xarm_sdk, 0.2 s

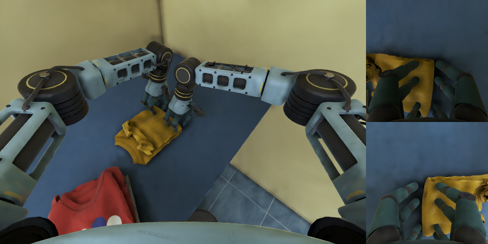R 461 23 22, -19 17 -97, -72 65 26, 32, tips 18 -24 131, 19 24 131, -19 24 131, -19 -24 131. L 542 114 21, -19 17 -97, 72 -65 -26, 31, tips 18 24 131, 19 -24 131, -19 -24 131, -19 24 131. Base. Head 0 56. Camera 126 0 535, 56 0 -83, 0 -100 0
right.set_servo_cartesian([461.5, 23.0, 21.8, 165.1, 0.2, -132.0])
right.set_gripper_position(246)
right.move_thumb(18.5, -24.2, 131.1)
right.move_index(18.6, 24.3, 130.9)
right.move_middle(-18.6, 24.1, 130.9)
right.move_ring(-18.6, -23.7, 131.1)
left.set_servo_cartesian([542.1, 113.6, 21.5, -165.1, 0.1, 48.0])
left.set_gripper_position(238)
left.move_thumb(18.4, 23.8, 131.2)
left.move_index(18.6, -23.7, 131.1)
left.move_middle(-18.6, -23.7, 130.6)
left.move_ring(-18.6, 23.8, 130.6)
base.move(0.0, 0.0, 0.0)
head.move(0.0, 56.1)

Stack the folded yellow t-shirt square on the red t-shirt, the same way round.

right.set_servo_cartesian([460.6, 24.2, 27.1, 165.1, 0.2, -132.0])
right.set_gripper_position(248)
right.move_thumb(18.5, -23.9, 131.1)
right.move_index(18.6, 23.5, 131.3)
right.move_middle(-18.6, 23.6, 131.1)
right.move_ring(-18.6, -24.1, 131.2)
left.set_servo_cartesian([542.2, 113.8, 21.4, -165.1, 0.1, 48.1])
left.set_gripper_position(242)
left.move_thumb(18.4, 24.0, 131.2)
left.move_index(18.6, -24.3, 130.9)
left.move_middle(-18.6, -24.0, 130.7)
left.move_ring(-18.6, 24.2, 130.7)
base.move(0.1, -0.1, 0.0)
